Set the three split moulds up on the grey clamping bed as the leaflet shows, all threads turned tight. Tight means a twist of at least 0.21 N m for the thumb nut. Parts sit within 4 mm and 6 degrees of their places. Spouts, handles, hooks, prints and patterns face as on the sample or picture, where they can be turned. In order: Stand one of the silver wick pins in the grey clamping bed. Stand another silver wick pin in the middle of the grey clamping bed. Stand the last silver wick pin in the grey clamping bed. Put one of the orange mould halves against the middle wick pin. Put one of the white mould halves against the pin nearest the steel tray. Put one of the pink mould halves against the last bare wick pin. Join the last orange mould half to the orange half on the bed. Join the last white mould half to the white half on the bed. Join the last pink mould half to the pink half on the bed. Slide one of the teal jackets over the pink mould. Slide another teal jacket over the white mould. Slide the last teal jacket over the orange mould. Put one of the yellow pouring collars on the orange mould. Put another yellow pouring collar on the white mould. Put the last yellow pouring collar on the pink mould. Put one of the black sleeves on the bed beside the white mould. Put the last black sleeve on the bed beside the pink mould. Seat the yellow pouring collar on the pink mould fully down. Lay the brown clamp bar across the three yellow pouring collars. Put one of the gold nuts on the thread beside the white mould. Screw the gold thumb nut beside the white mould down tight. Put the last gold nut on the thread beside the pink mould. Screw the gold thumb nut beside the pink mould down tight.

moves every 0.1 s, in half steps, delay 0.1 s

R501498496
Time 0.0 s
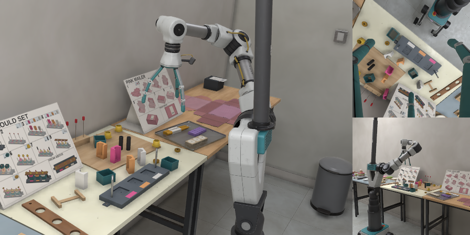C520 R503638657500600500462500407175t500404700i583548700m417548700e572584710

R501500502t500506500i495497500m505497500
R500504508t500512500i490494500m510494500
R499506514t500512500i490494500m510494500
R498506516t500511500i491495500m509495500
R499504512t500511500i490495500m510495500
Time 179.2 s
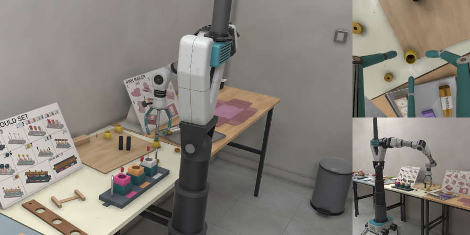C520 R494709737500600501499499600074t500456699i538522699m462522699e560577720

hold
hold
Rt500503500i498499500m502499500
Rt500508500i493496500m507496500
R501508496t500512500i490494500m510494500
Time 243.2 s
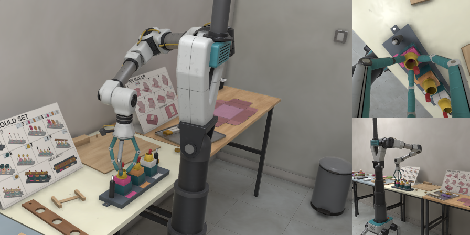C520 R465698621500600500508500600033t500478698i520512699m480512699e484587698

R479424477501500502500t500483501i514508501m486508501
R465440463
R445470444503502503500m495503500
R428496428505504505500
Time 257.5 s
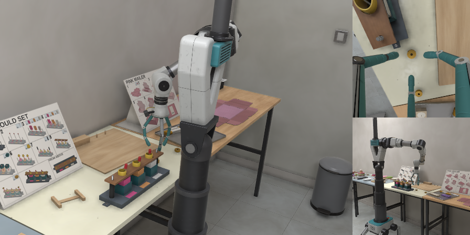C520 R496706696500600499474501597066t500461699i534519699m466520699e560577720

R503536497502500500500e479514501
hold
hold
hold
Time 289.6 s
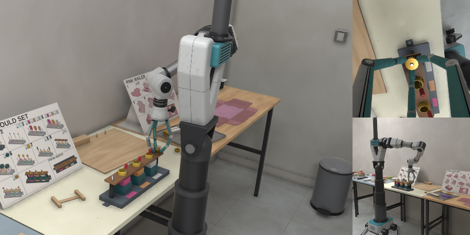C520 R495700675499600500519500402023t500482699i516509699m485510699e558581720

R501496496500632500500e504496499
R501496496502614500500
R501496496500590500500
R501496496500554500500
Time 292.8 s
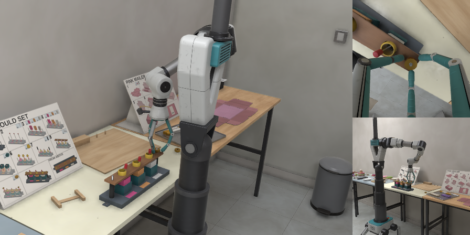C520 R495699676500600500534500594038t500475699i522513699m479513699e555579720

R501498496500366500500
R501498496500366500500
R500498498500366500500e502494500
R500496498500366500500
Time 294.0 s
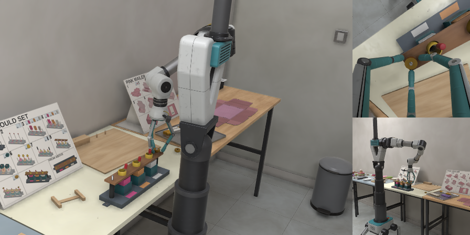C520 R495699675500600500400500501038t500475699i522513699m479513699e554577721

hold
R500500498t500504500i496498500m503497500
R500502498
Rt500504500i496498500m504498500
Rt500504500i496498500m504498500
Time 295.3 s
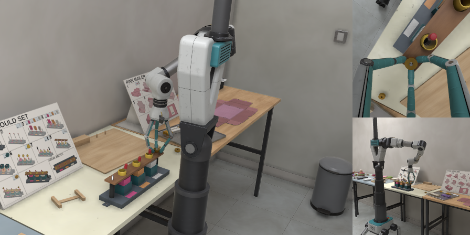C520 R496700676500600500410500544023t500481698i515509699m485508698e554578720

R499496496500632500500
R499496496500634500500
R499496496502634500500t500511497i486491495m514493495
R499498496502634500500t500513496i484490494m516492494
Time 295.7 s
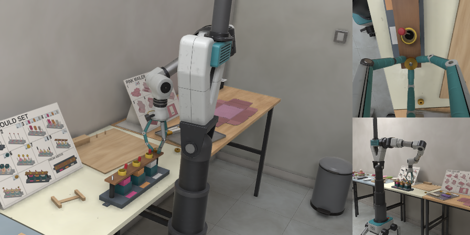C520 R496700675500600500466500594024t500481699i515509699m485508698e554578720

R499496496502634500500t500514495i482489493m518491493
R499496498500636500500
R499496498500636500500i482488493m519490493e511500498
R499496498500636500500t500513496
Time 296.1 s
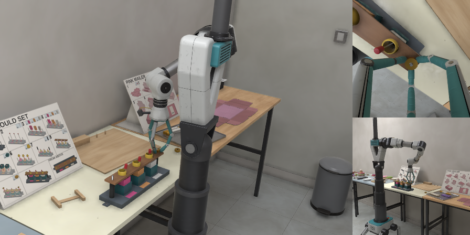C520 R496700675500600500544500590023t500482698i515510699m485509698e555580720

R499496498502634500500
R498496500502634500500
R500496500502634500500
R500496500500634500500e513496499
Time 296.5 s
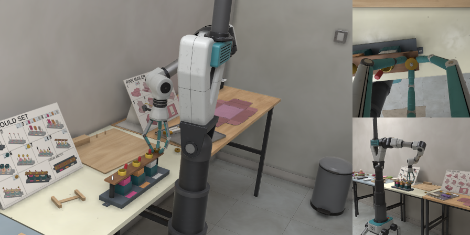C520 R496700675500600500595500532023t500482698i515509699m485509699e556580720

R500496500500634500500
R500496500500636500500
R500496500502636500500
R500496498502636500500
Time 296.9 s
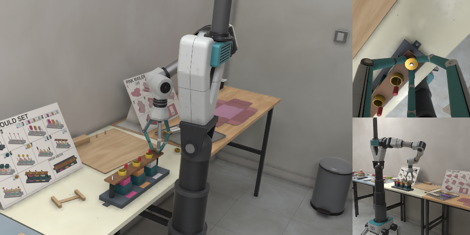C520 R496700675500600499589499454023t500482698i516509699m486510698e556581720

R500496498502634500500
R502496499500634500500i480491492m516487493e513496499
R502496499500634500500
R500496498500636500500i477496492m513483493
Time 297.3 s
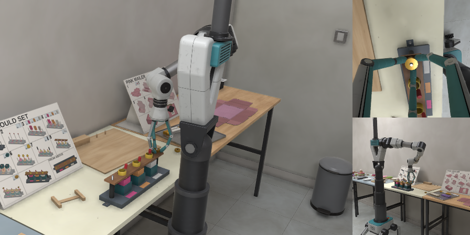C520 R496700675500600500530500404023t500482698i517505699m488513698e557582720

R500496498502636500500t500512497m513482493
R500496498502632500500i476498493m512481493
R499496498500614500500i476499492m512479492
R499496498500590500500i475501492m511478492
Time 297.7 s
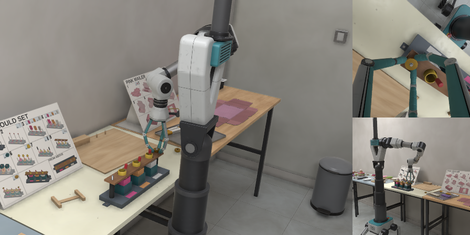C520 R496700675500600500453500412023t500483698i517504698m488513698e558582719

R498496500500556500500
Ri474504492m510477492
hold
Ri474505492m509475492
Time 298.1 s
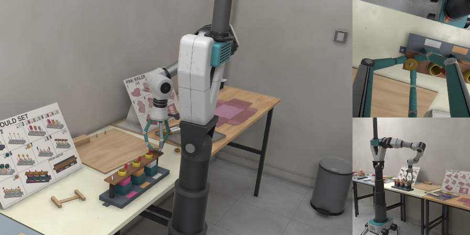C520 R496700675500600500428500431023t500482698i517504698m488513698e558583719

hold
R499496498500502500500t500509497i484497495m511488495
R499496498500512500500t500503499i493501498m503494498e501490502
R499494498500520500500t500499500i500501500m500501500
Rt500499500i500502500m499501500
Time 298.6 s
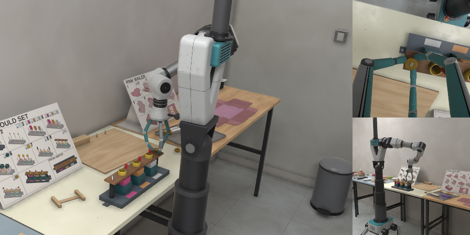C520 R496700675500600500426500433024t500482698i519503698m488513698e558583719

R500494498500506500500t500498500i500503500m498501500
R501496496500486500500t500498500i500503500m497501500
R501498496500466500500t500497500i501502500m497501500
R501498496500442500500t500498500i501502499
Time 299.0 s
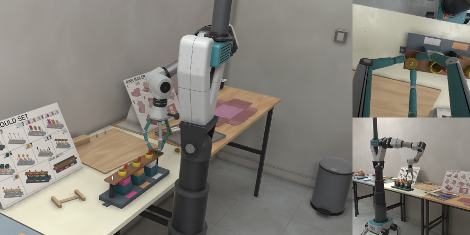C520 R495699675500600500425500434030t500479698i521506699m485514698e558582719

R503498497500422500500i501501500
R502498499500408500500t500499500i501503500m497500500
R502498499500400500500t500498501i501504501m496499501
R500498498500410500500i500504501m496498501
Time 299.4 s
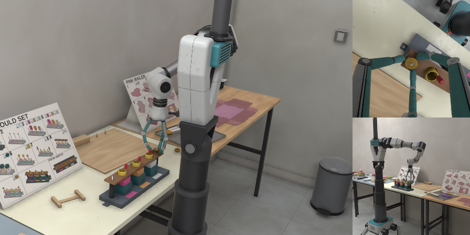C520 R496699675500600500462500408034t500477699i522508699m482515698e558582719

R501498496500428500500i500503501m497498501
R501498496500456500500t500499500
Ri500501500
hold
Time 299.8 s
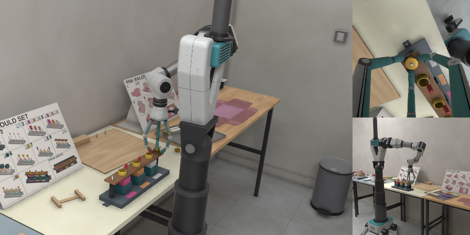C520 R496699675500600500501500400037t500475699i522512700m479513700e558582719

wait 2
Rt500505500i495498500m504497500
R501500496
Ri495498500m504497500
Rt500501500i499500500m501500500
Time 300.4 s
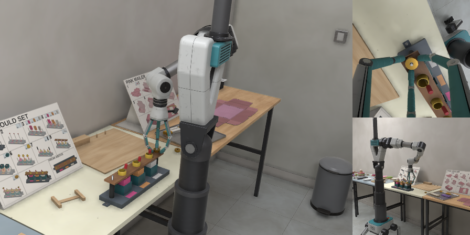C520 R496699675500600500502500400030t500478699i519511700m481511700e558582720

Rt500508497i489494496m511494496
R500498498502502500500t500519493i476486490m524486490
R500498498502522500500t500528489i464479482m536479482
R500496498502546500500t500528489i462478481m537478481
R500496498500574500500t500528489i462478480m536477481
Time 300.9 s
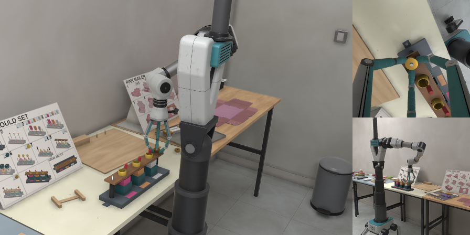C520 R495700675500600500499500400022t500483698i516509699m486510698e557582720

R502496499500592500500m532475482e508494500
R505496497500594500500t500527489i461483481m528473483
R505496497500584500500t500526490i459488482m523471485
R508496494500556500500t500524491i457492483m520473486
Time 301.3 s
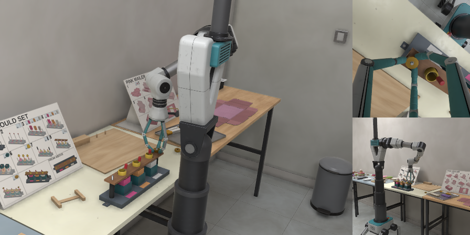C520 R495700676500600500454500411022t500483697i521503699m492512698e557582720

Ri454496483m519473487
Ri454497482m519471486
Ri460499484m524469484
Rt501522492i461501485m523468485
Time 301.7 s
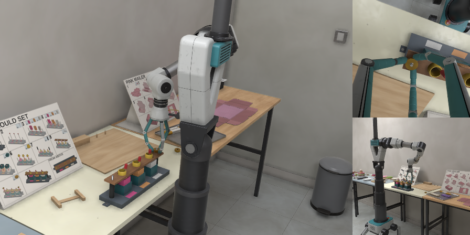C520 R496700675500600500434500425021t500484697i517501698m488513698e558582719

R499496498500502500500t501517494i472495489m521482490
R499496498500510500500t500506498i490500497m506492497
R499496498500518500500t500499500i501500500m499500500
R499496496500518500500t500499500i500501500m498500500
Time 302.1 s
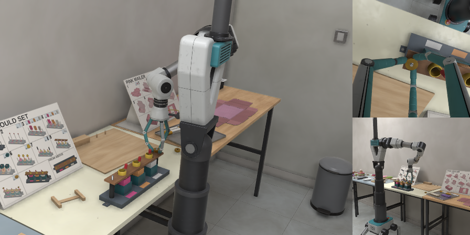C520 R496700675500600500433500426022t500484697i518501698m488514698e558582719

R499492496t500498500i500502500m497500500
R499480496t500498500i500503500
R500464500500498500500t500495500i504506500m495502500
R506458510500490500500t500493501i504510500m494501501
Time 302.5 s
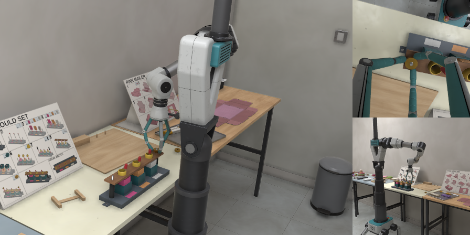C520 R496699675500600500427500431027t500480698i520502699m485514698e559582719

R515464524500476500500i503509500m494500501
R525480543500456500500t500498502i501506501m496498501
R530494558500440500500t500500501
R532506565500426500500i499501501
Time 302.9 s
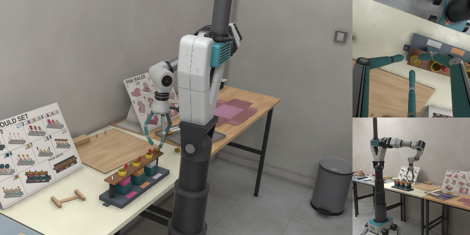C520 R497693679500600500436500423040t500473699i524512699m479514699e565578719

R532514565500420500500m499500500
R531518561502414500500
R529520560502414500500
R528520558502414500500
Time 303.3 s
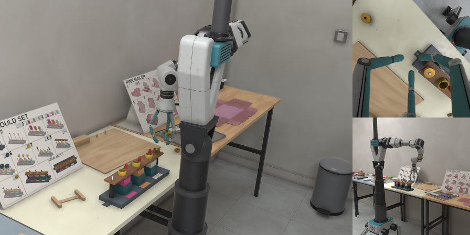C520 R502695691500600500476500403039t500474699i523513700m478513699e573574717

R528522556500414500500
R527522553500414500500
R527522553500414500500
R527522553502414500500
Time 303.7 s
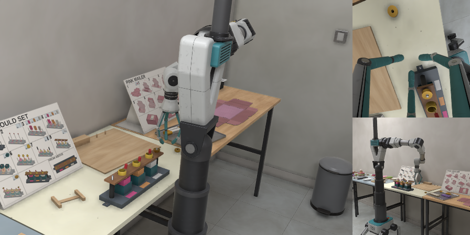C520 R507699701500600500527500404040t500474699i523513700m477513699e576572716

R526522555502412500500
R528524556500412502500
R530524558500414500500
R531526561500414500500
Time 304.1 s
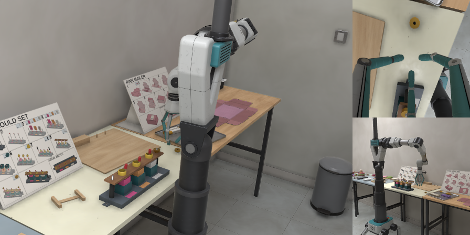C520 R511703711500600500571500430040t500474699i523513700m477513699e578572715

R531530563502416500500
R530534564501418502500
R531536563502426500500
R527536553500442500500
